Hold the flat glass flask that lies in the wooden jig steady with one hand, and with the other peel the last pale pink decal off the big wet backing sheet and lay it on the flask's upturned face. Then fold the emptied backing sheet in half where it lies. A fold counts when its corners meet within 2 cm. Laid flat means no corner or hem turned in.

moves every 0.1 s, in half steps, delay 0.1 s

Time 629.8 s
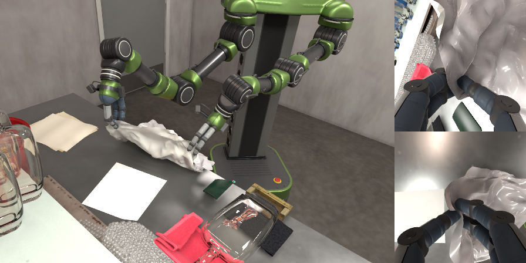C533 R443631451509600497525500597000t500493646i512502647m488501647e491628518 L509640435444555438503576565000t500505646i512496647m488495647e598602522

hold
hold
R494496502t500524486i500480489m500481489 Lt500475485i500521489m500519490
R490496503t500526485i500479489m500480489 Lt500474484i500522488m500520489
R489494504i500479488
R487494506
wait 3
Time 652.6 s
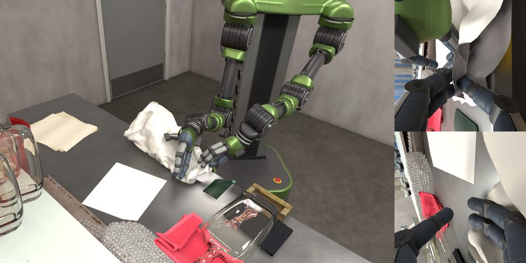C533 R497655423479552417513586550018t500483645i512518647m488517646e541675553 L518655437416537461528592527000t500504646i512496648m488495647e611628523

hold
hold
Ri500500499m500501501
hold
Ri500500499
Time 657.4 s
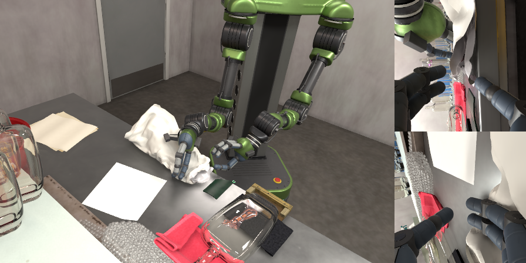C533 R497655423479551417512586550016t500483645i512516647m488516647e541675553 L529656443416506447513599491036t500527645i512474646m488474646e624656542

Rm500502500 L482492489
L480490490
L480486490
L480484490
L481480487
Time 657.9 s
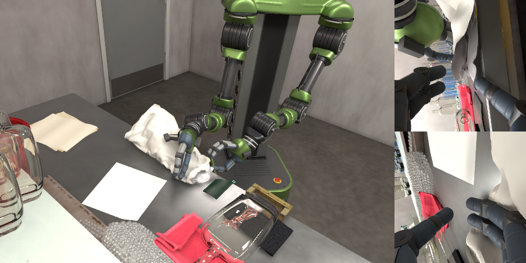C533 R497655423479551417512586550016t500483645i512516647m488516646e541675553 L525655441415506447516598485035t500526645i512474646m488474646e621653540

L481478487
Ri500504500
hold
L500496500
Ri500504501
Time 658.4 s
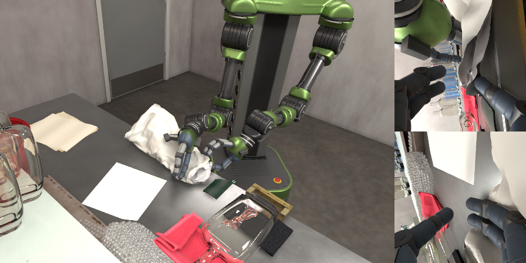C533 R497655423479551417512586550016t500483645i512516646m488516646e541675553 L522652439415506447516598485036t500527645i512474646m488474646e619650538

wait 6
Ri500504502 L501500502t500496500i500504500m500505500
L501502502
Lt500496500
L501504502t500496500i500504500m500505500
L501504502t500496500i500504500m500505500
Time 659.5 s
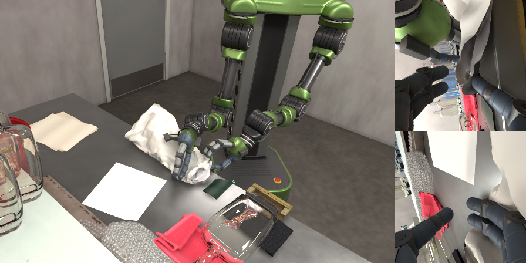C533 R497655423479551417512586550016t500483645i512516647m488516646e541675553 L522653438415506447516598485029t500523645i512477646m488478646e618650537

Ri500503500 L501506502t500496500
Lt500496500i500504500m500505500
Rm500502501 L501504502t500496500i500504500m500505500
L501504502t500496500m500505500
L500504500t500496500i500504500m500505500
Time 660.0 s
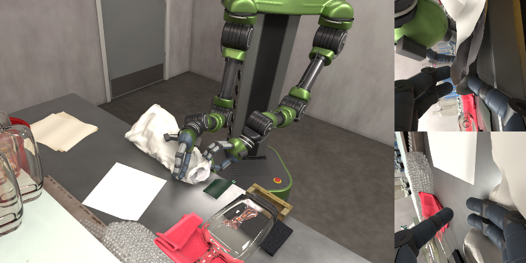C533 R497655423479551417512586550016t500483645i512516647m488516646e541675553 L522654438415506447516598485017t500518645i512483646m488485647e619650538

L500504500t500496500i500504500m500505500
Rm500501501 L500504500t500496500m500505500
Lt500496500i500504500m500505500
Lt500496500i500504500m500505500
Rm500501500 Lt500495500i500504500m500505500
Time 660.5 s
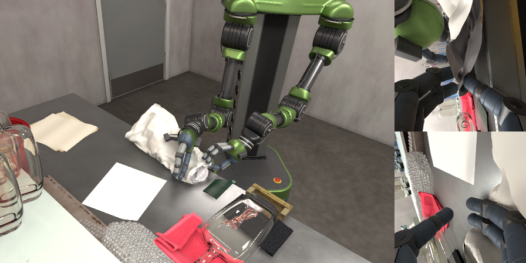C533 R497655423479551417512586550016t500483645i512516647m488516647e541675553 L522655438415506447516598485006t500512645i512487646m488491647e618650538

Lt500495500i500505500m500506500
Lt500494499i500506499m500507499
Lt500494499i500507499
Rm500501500 Lt500498499i500507499
Li500507499
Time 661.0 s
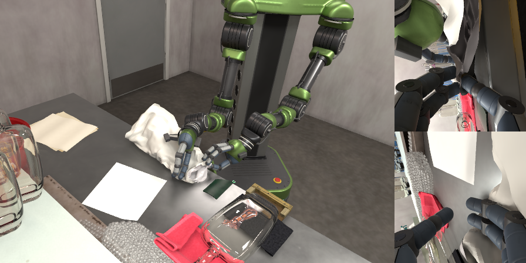C533 R497655423479551417512586550016t500483645i512516647m488516647e541675553 L522655438415506447516598485000t500509646i512490647m488496648e618650538

Li500507499
Rm500502500 Li500506499
Lt500495498i500503498m500505498
Lt500488495i500508496m500510496
Rm500502500 Lt500482491i500512494m500514493
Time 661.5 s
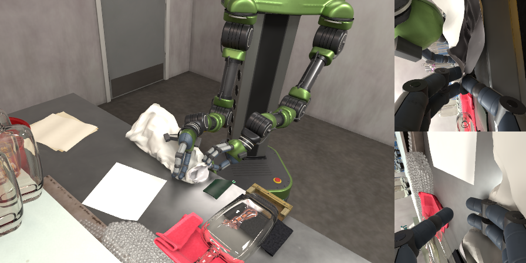C533 R497655423479551417512586550016t500483645i512516647m488516647e541675553 L522655438415506447516598485000t500510646i512495647m488497647e618650538

Lt500481490i500514493m500515492
hold
hold
hold
hold
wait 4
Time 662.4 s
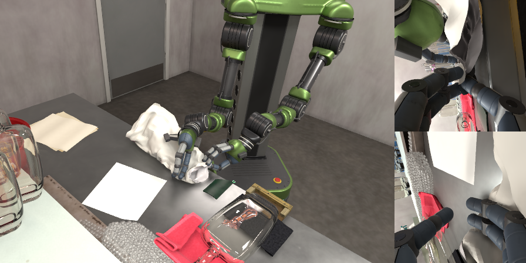C533 R497655423479551417512586550016t500483645i512516647m488516646e541675553 L522655438415506447516598485000t500509646i512495647m488498647e618650538

Rm500502501
hold
hold
hold
hold
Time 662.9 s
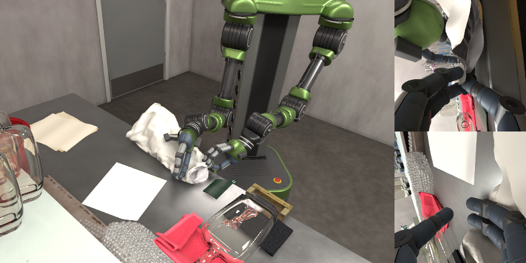C533 R497655423479551417512586550016t500483645i512516647m488516647e541675553 L522655438415506447516598485000t500509645i512495646m488498647e618650538

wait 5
R503490501
R503480501
R503472501
R501464502i500501500m500500499
R497448503i500498500m500499500
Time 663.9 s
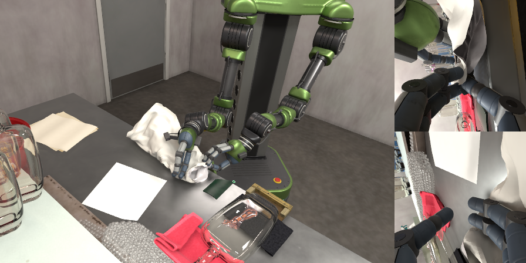C533 R497654423479552417512586550018t500483645i512518647m488517647e540674552 L522655438415506447516598485000t500509645i512496646m488498647e618650538

R491430505
R485416507m500499500
R485418507
R489438506
hold
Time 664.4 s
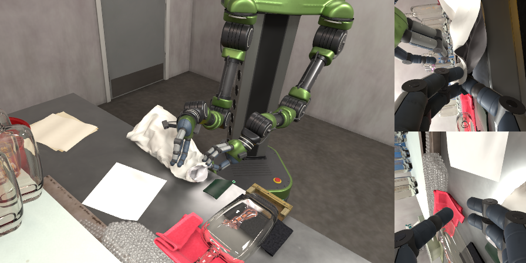C533 R495641424479551417512586550017t500483645i512517647m488516647e537672547 L522655438415506447516598485000t500509645i512496646m488498647e618650538

hold
hold
hold
hold
R484480516500506500500
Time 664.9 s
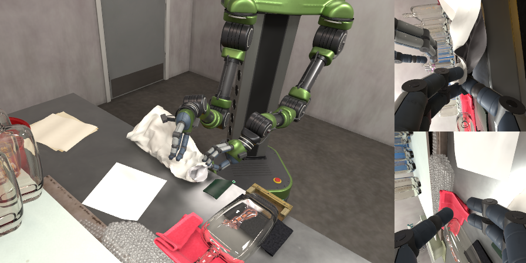C533 R494637424479551417512586550017t500483645i512517647m488516647e536672545 L522655438415506447516598485000t500509645i512496646m488498647e618650538

R464460531500512500500
R449444544500516500500
R441442553500518500500
R428454563500520500500
R414468577500522500500
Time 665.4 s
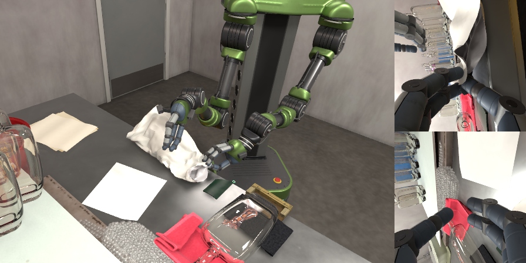C533 R487630429474551418516586549017t500483645i512517647m488516647e534671544 L522655438415506447516598485000t500509645i512496646m488498647e618650538

R402478587500524500500
R398484592500526500500
R396484593501526502500
R399488590501526502500
R414498579500522500500
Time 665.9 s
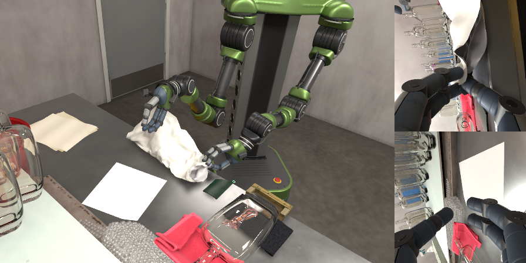C533 R468626446461551424524586546017t500483645i512517647m488516647e530671548 L522655438415506447516598485000t500509645i512496646m488498647e619650538

R429510565500518500500
R442518555500516500500
R448522548500514500500
R465528535
R482534521
